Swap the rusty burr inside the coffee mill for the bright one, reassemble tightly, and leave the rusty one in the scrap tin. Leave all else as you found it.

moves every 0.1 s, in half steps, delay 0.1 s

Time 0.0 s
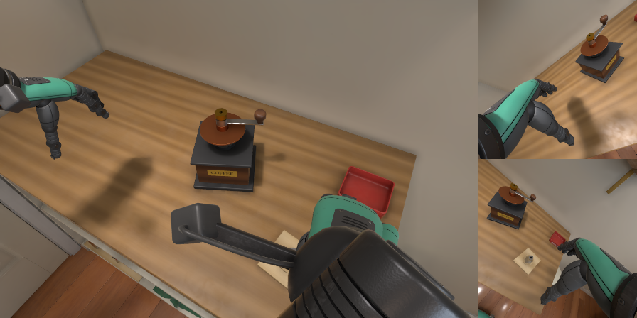C551 R516581283500600501544500590096t515488623i521606624m504606625r487607622l472604602e563563204 L419592347501600499456500410096t515512623i521394624m504394625r488393622l472396602e346593294

hold
R499490499e500504508 L499490499
R499474496501500499500e499506516 L499472496501500499500e510490501
R499458496e496498518 L499456496e514480500
R500452497e495488514 L500452497e516472498
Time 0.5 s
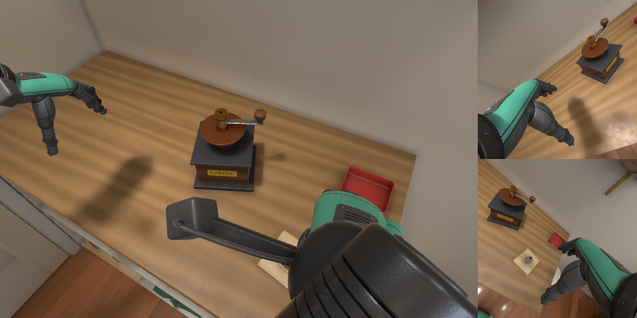C551 R516578283500600501544499590096t515488623i521606624m504606625r487607622l472604602e563564205 L419588347502600500456501410096t515512623i521394624m504394625r488393622l472396602e347592294

R500460500e492486511 L500460500e514470497
R500478503499500501500e495496511 L500480503499500501500e514484500
R501498504e497508511 L501498504e511500503
hold
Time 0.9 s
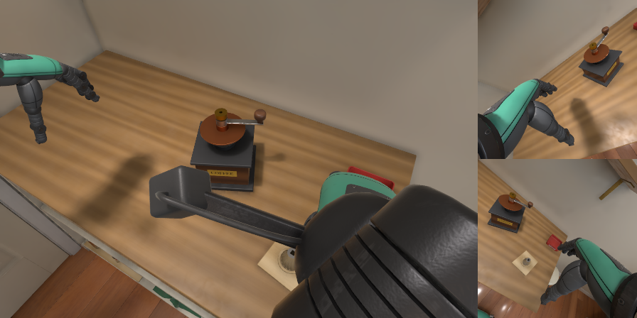C551 R516571283499600501544499590096t515488623i521606624m504606625r487607622l472604602e562561208 L418581347501600500456500410096t515512623i521394624m504394625r488393622l472396602e350587294

hold
L500496500
hold
B500499497
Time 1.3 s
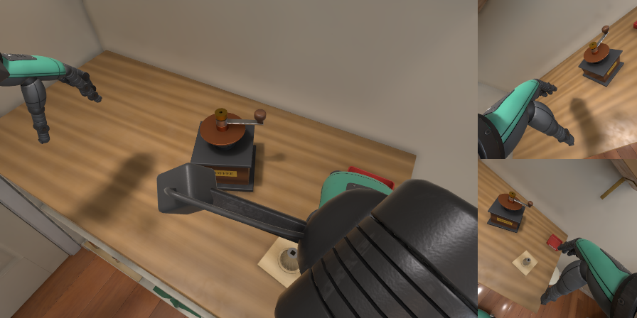C551 R516571283499600501544500590096t515488623i521606624m504606625r487607622l472604602e562563209 L419582347501600499455500410096t515512623i521394624m504394625r488393622l472396602e351588294

B503497486
B508494469
B512490451
B514487438
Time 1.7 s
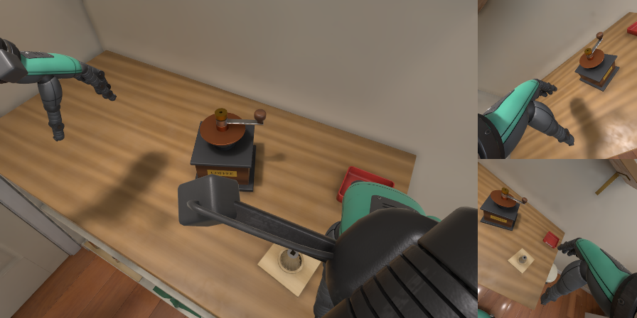C551 R522571279500600501549499587096t515488623i521606624m504606625r487607622l472604602e564563205 L429582349502600499450500413096t515512623i521394624m504394625r488393622l472396602e356588298

B515485432
B516486434
B514487441
B511490454
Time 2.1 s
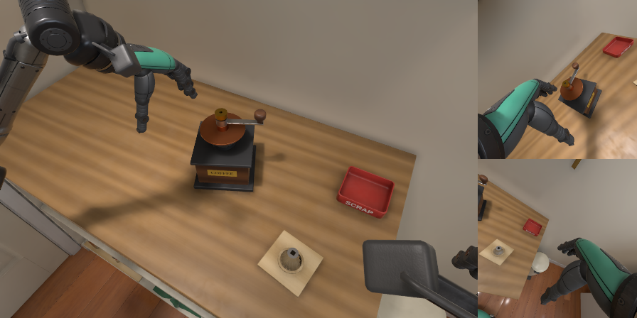C551 R545571264499600501565500576096t515488623i521606624m504606625r487607622l472604602e570563184 L466582350501600499435500424096t515512623i521394624m504394625r488393622l472396602e384588314

R496498501 B506494471
hold
hold
hold
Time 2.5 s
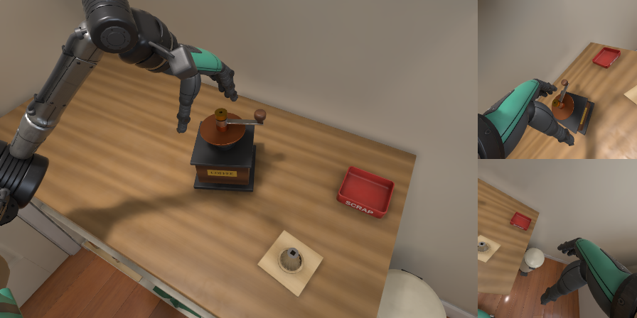C551 R553571258499600501570500572096t515488623i521606624m504606625r487607622l472604602e572563173 L480582349500600499430500429096t515512623i521394624m504394625r488393622l472396602e399588320

hold
hold
hold
hold
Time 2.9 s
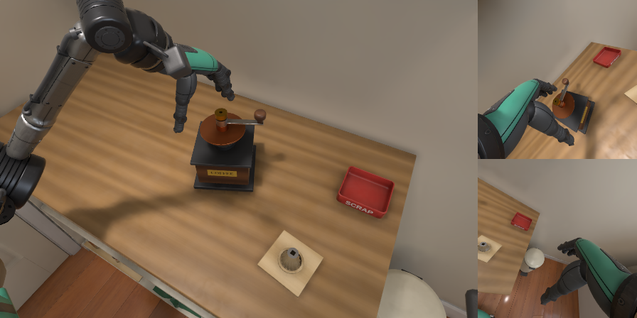C551 R552571258500600501570500572096t515488623i521606624m504606625r487607622l472604602e572563173 L479582349501600499430500429096t515512623i521394624m504394625r488393622l472396602e398588320

hold
hold
hold
Li501500500r500516501l500505502
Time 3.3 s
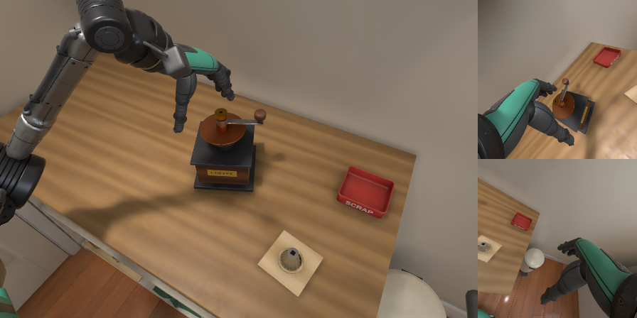C551 R552571258500600501570500572096t515488623i521606624m504606625r487607622l472604602e572563173 L479582349501600499430500429096t515512623i521394624m504394625r488393622l472396602e398588320

Li502500500m501500500r500543492l502529507
Li502500500m502500500r502562465l506558491
Lr503549448l507559464
Ll504534455
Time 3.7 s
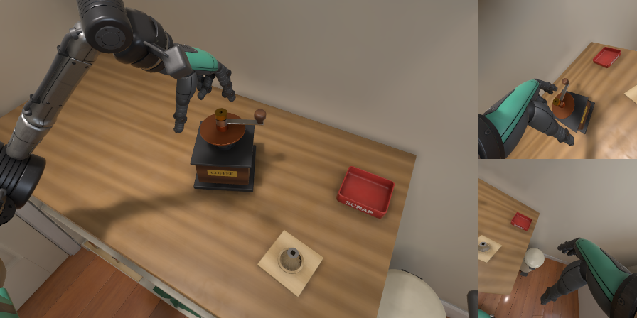C551 R552571258500600501570500572096t515488623i521606624m504606625r487607622l472604602e572563173 L479582349501600499430500429096t515512623i523394624m505394625r488449602l476441604e398588320

Li501500500r501504479l501508466
Ll500500488
Lt500499500i500505501m500502500r500499495l501499495
R507500493 L500494503500508500500t500493501i500510501m500507500
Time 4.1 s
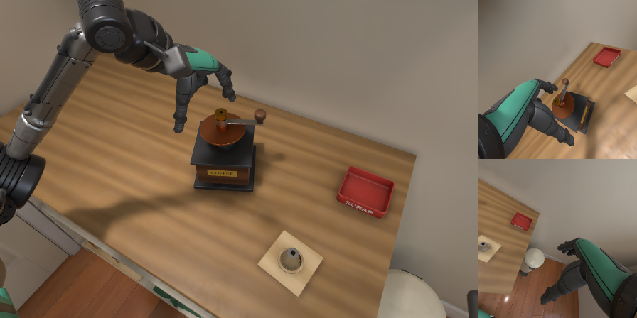C551 R552571258500600501570500572096t515488623i521606624m504606625r487607622l472604602e572563173 L479582349501600499430500429096t515512623i524395624m506394625r490460569l478462562e398588320

R515500484 L502490507500520500500t500489501i500514501m500512500
R521500478 L502488516500536500500t500486501i500512500m500512500l500500499
R521498478 L502492521500548500500t500487500i500511500m500512500
R517498483 L502498527500558500500t500488500i500511500m500512500
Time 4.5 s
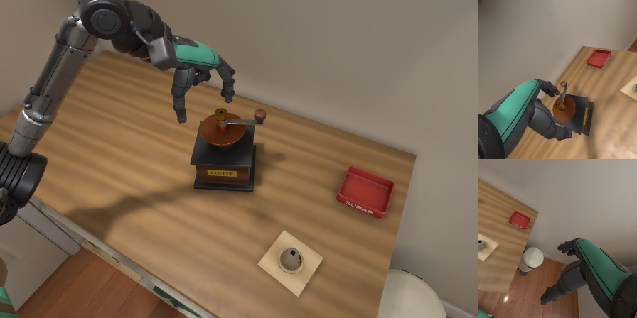C551 R555571255500600501570500572096t515488623i521606624m504606625r487607622l472604602e572564170 L479580351501600499418500442076t515499624i524410625m506406625r490460566l479461560e399588320

R511500489 L503502528500566500500t500493500i500505500m500512500
R506500494 L503506528500570500500t500494500i500504500m500505500
R503500497 L503508525500570500500t500495500i500503500m500505500
L502510524501570499500
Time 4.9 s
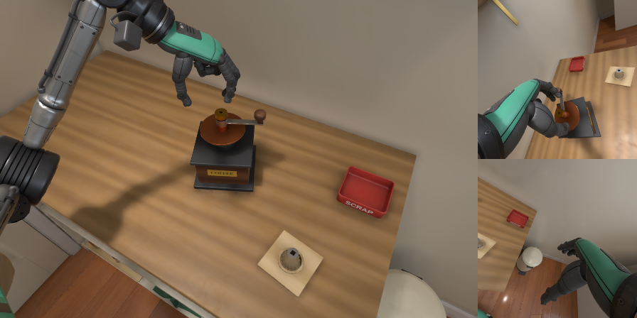C551 R557571253500600501570499572096t515488623i521606624m504606625r487607622l472604602e572564166 L480581357500600498401500485056t515489624i524418626m506418625r490460566l479461560e404588321

L503510523501570499500t500491499i500505499m500505499e540476511
L503510523501570501500t499500500i500501500m500501500e534458511
L502510524501570501500t500501500e537446511
L500514523500570500500t500503500e544444509
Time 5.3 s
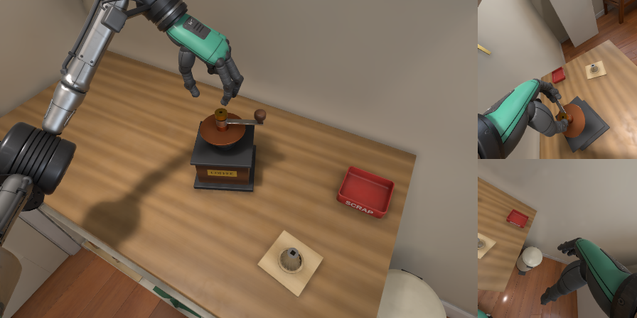C551 R557571253500600501570500572096t515488623i521606624m504606625r487607622l472604602e572564166 L481584362500600499408500540049t515485624i524421625m506421625r490460566l479461560e414580324

L502514524501570499500e552440506
L502514521501558499500e550444501
L502512516500544500500e540446497
L502512510500536500500e532446495
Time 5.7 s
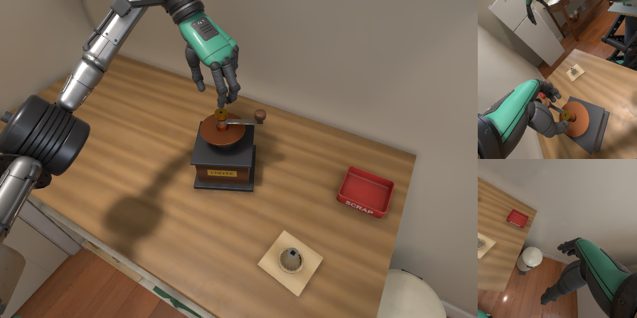C551 R557571253500600501570500572096t515488623i521606624m504606625r487607622l472604602e572565166 L481586366500600499430501571050t515486624i524421626m506421625r490460566l479461560e422572325

L499512510501532501500e531442491
L499512510501526501500e531450488
L499514507500522500500e537460491
L500516506500518500500e534472488
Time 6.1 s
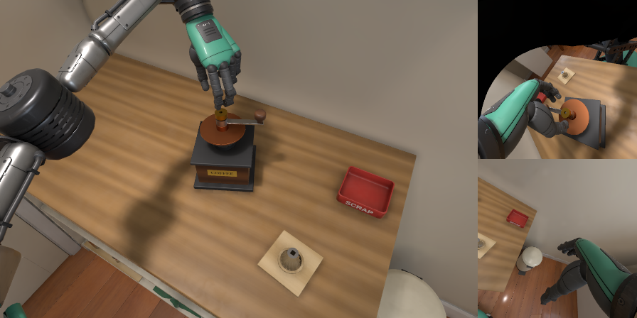C551 R557571253500600501570500572096t515488623i521606624m504606625r487607622l472604602e572565166 L481589368500600499447500585050t515486624i524421626m506421625r490460566l479461560e429560324

L499516504e518484495
L497518503501504501500
L497514500
L499506499500500500500
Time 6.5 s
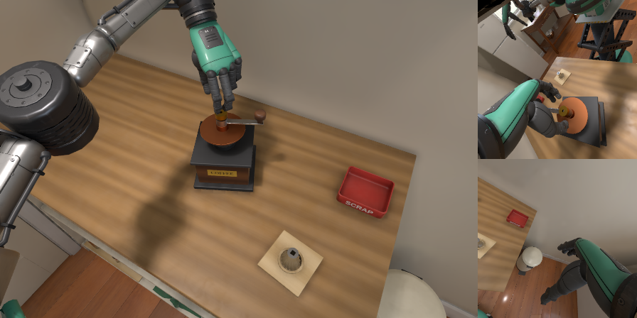C551 R557571253500600501570500572096t515488623i521606624m504606625r487607622l472604602e572564166 L481592369500600500453500588050t515486624i524421626m506421625r490460566l479461560e433557322

hold
hold
L500498500
hold
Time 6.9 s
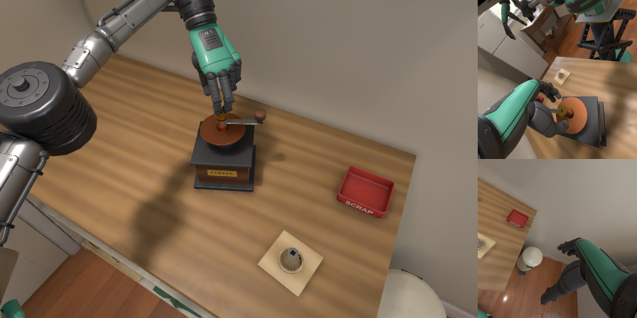C551 R557571253500600501570500572096t515488623i521606624m504606625r487607622l472604602e572564166 L481592369500600500452500588050t515486624i524421626m506421625r490460566l479461560e432557322

hold
L510508498t500498501i500501500m500501500
L516516498t500493501i500507500m500507500
L516530498t500488500i500512500m500512500
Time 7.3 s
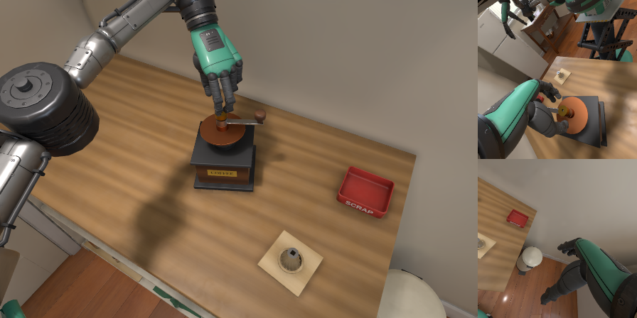C551 R557571253500600501570500572096t515488623i521606624m504606625r487607622l472604602e572564166 L482593368500600500452500588049t515485624i524422626m506422625r490460566l479461560e433557322

L508538500t500488500i500512500m500512500
L501534499t500488500i500508500m500511500
L499520501t500497500i500506500m500505500
L499510499500498500500t500499500i500501500m501500500
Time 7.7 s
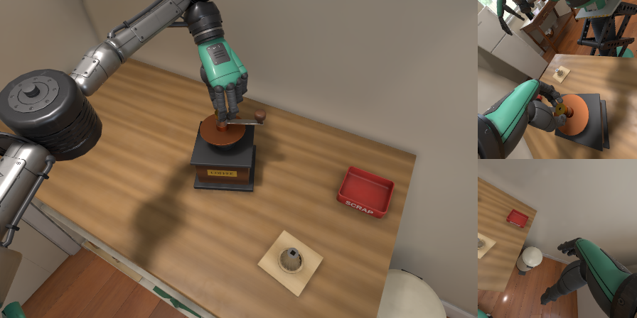C551 R557571253500600501570500572096t515488623i521606624m504606625r487607622l472604602e572564166 L484600368500600500452500588023t515472625i524434626m506435626r490460566l479461560e432560323

L499506501500492500500t501491497i499506498m500505498r500500499l500500499
L499502501500468500500t502479493i498510497m500509496r500500497l500500497
L499500501500442500500t503476491i498512496m499512495l501500497
L497500500501416499500t503475491i498514496m500512495r500500497e373494499
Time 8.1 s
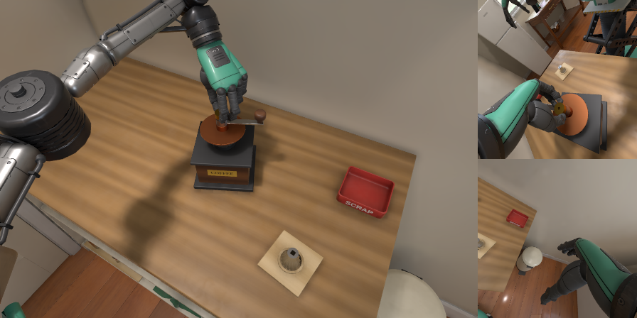C551 R557571253500600501570500572096t515488623i521606624m504606625r487607622l472604602e572564166 L484601368499600500440500580020t515470624i524435625m506436625r490460564l479461558e428561324

L499500499501400499500t503479493i498512496m500511495r500500497l501499498
L499500499500390497500t503477492i498514496m500512495l500500498
L499500499499388499500t503475490i498514495m499513494r500500497l500500498
L499502499500390500500t504475490r500500497l500500498
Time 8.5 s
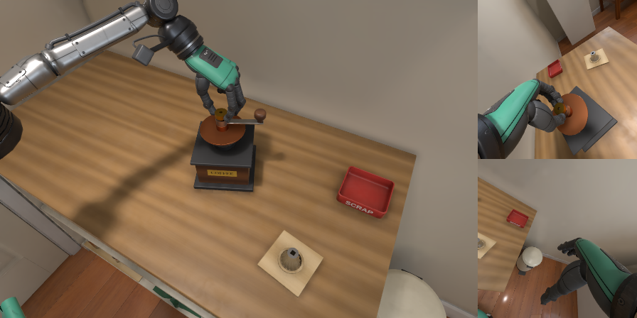C551 R557571253500600501570500572096t515488623i521606624m504606625r487607622l472604602e572564166 L484600368499600500402500522019t514470624i524436625m506436625r490460561l479460555e403561322

L500502497501394499500l500499498e439500474
L501500499501394499500m500513495r500499498l500499498
L501500499500394500500
L500500500500392500500
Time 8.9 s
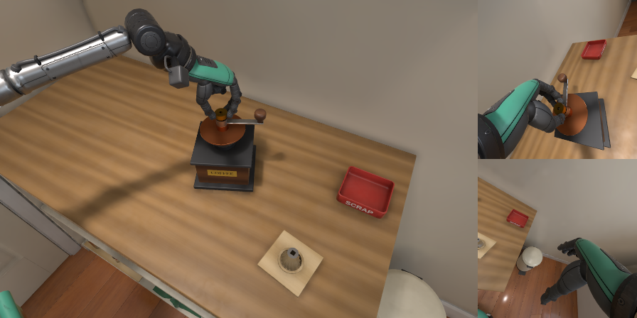C551 R557571253500600501570500572096t515488623i521606624m504606625r487607622l472604602e572564166 L484600368500600500414500450019t514470623i525436625m506436625r491459558l479459553e389562317

L500500500501390501500t506475491r499499499l500499499
L500500500501388501500e548464513
L501500501501386501500
L501498501501386501500r500499499
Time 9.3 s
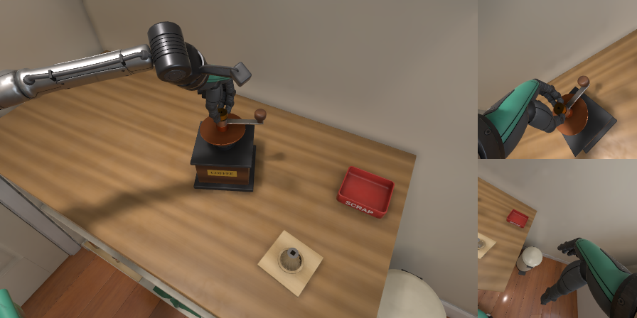C551 R557571253500600501570500572096t515488623i521606624m504606625r487607622l472604602e572564166 L484600368501600500473500404019t514470624i525436625m506436625r490459557l478458552e392558318

L501500501500388503500e599462515
L501498501499388501500
L501498501499386501500e608474504
L500498503500386503500
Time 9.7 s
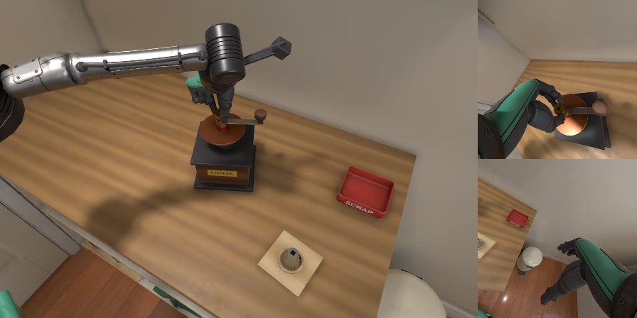C551 R557571253500600501570499572096t515488623i521606624m504606625r487607622l472604602e572565166 L484600368501600500549499413019t515470624i525437625m506436625r490458556l478458551e410551321

L501498501500388503500e610496495
L500498500499388501500e607496487
L499500501497390503500e614482471
L499498501497406503500t507474490r500499499l500500499e601482464
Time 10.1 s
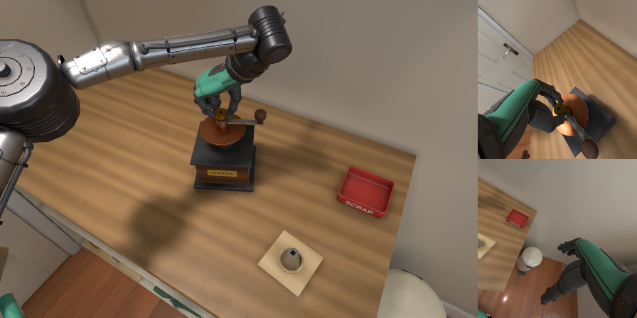C551 R557571253500600501570499572096t515488623i521606624m504606625r487607622l472604602e572564166 L484601368501600500596499473019t514471624i525437625m506437625r490458556l478458551e431549320

L500496500500428500500e584488470
L500496500501456499500e552496478
hold
hold
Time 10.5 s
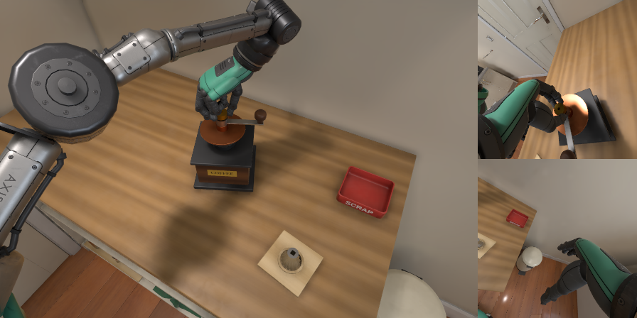C551 R557571253500600501570500572096t515488623i521606624m504606625r487607622l472604602e572565166 L484601368500600501599500516019t516471624i525437625m506437625r490457556l478458551e448546314

hold
Lt503484495i498508498m500507497
Lt500497500i500501500m500501500
L500496503500502500500t500501500i500499500m500499500
L501496501500506500500t501501500i500499500m500499500
L500498500497524500500t501501500i500498500m500498500e480490503
L500498500497548500500t501502500i500497500m500498500e456484511
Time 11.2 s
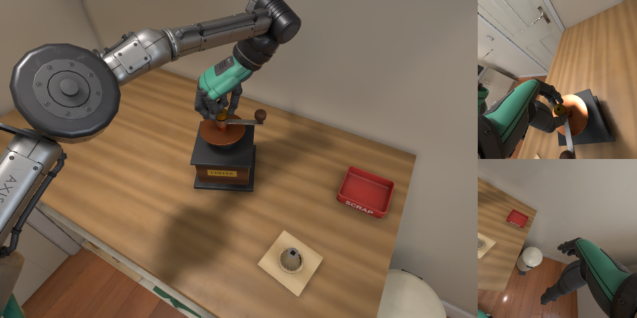C551 R557571253500600501570500572096t515488623i521606624m504606625r487607622l472604602e572565166 L484600368500600501599500514023t515473624i525435625m506435625r490457556l478458551e447545314

L500498500500578500500t500506500i500494500m500494500r500502502l500501502
L500500497500600500500r500501504l500501503
L500498494500612500500t500503500i499496500r500503505l501502506e394480512
L500500494500616500500r500501506l501500504e384508519
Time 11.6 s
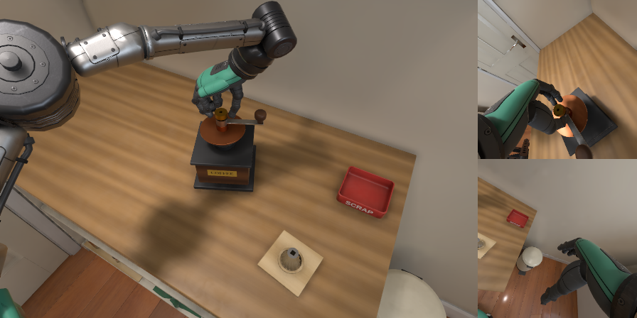C551 R557571253500600501570500572096t515488623i521606624m504606625r487607622l472604602e572564166 L484600369500600500594500466033t515478624i525430625m506430625r490458557l478459552e436540316

L500502497500616500500l500500502e377536520
L500500500500614500500r500500504l500500502e379554516
L499502499500614500500
L499500499500614500500r500500502
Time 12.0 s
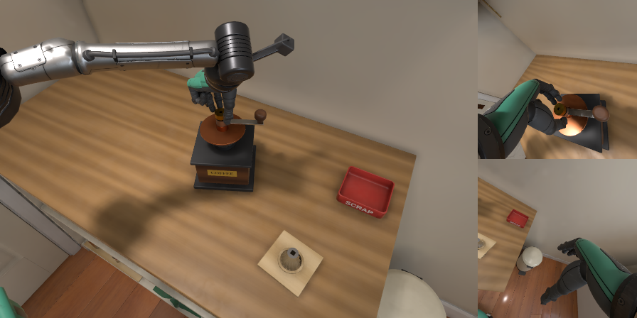C551 R557571253500600501570500572096t515488623i521606624m504606625r487607622l472604602e572565166 L484600368500600500539500408035t515479624i524429625m506428625r490460563l478460556e412546319

L499500499500614500500r500500502l500500502
L499502499500614500500r500500501
L497504500497612500500
L497504500497608500500l501501501e466524489
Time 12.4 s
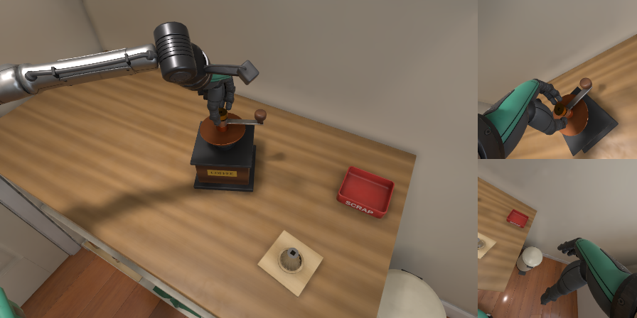C551 R557571253500600501570500572096t515488623i521606624m504606625r487607622l472604602e572564166 L484600368500600501452500412035t515479624i524429625m506428625r490460566l478460559e390558317

L499502501499604499500
L501500501499600499500
L500500503499602499500
L500500503497610500500
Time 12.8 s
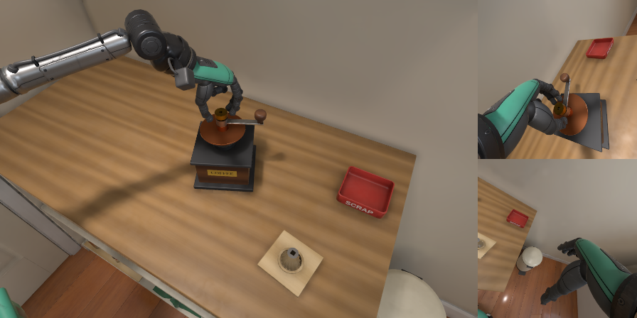C551 R557571253500600501570500572096t515488623i521606624m504606625r487607622l472604602e572565166 L484600368499600501409500459035t515479624i524429625m506428625r490460566l479461560e389560317

L501500501497614500500
L503500500499616499500
L503500500500614500500
L500498500500610500500
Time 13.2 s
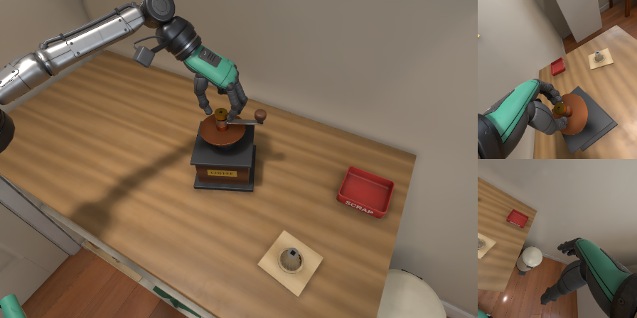C551 R557571253500600501570499572096t515488623i521606624m504606625r487607622l472604602e572565166 L484600368500600500406500535035t515479624i524429625m506428625r490460566l479461560e403560322

L500498500500600500500
L500500500500582500500
L501500499500558503500
L500498497501530504500
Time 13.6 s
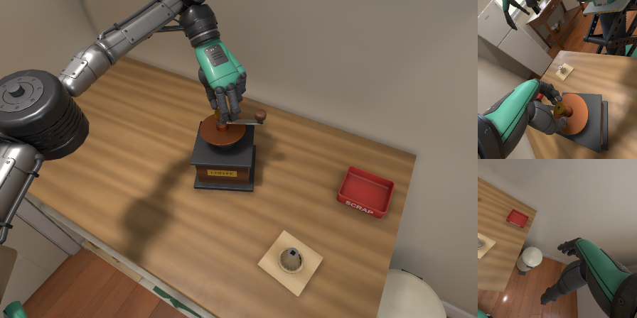C551 R557571253500600501570500572096t515488623i521606624m504606625r487607622l472604602e572565166 L484600369502600500450501587035t515479624i524429625m506428625r490460566l479461560e430561323

hold
L497498500
hold
hold
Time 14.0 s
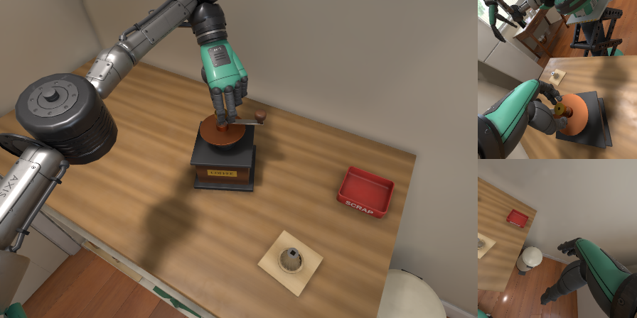C551 R557571253500600501570500572096t515488623i521606624m504606625r487607622l472604602e572565166 L484600368500600500462500593035t515479624i524429625m506428625r490460566l479461560e438561322

hold
L500500500t500495500i500504500m500505500
L497502500500498500500t500490500i500509500
Lt500495500i500504500m500505500
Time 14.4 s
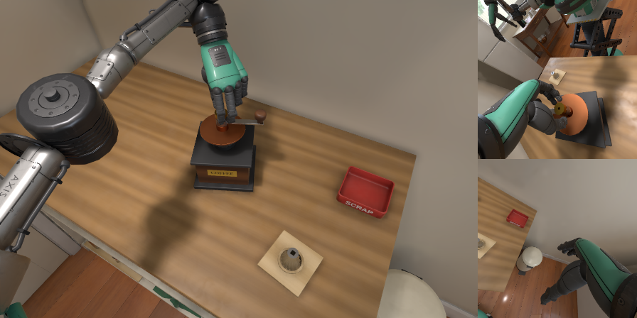C551 R557571253500600501570500572096t515488623i521606624m504606625r487607622l472604602e572565166 L484600368500600500462500593033t515478624i524429625m506429625r490460566l479461560e439561322

L497502500500496500500t500496500i500505500m500505500
L500500500500494500500t500497499i500503499m500502499
L500500500500488500500t501486496i499507498m500506497r500500498l500499498
L499500501500466500500t502477492i498511496m500510495r500500497l501500497e435488507
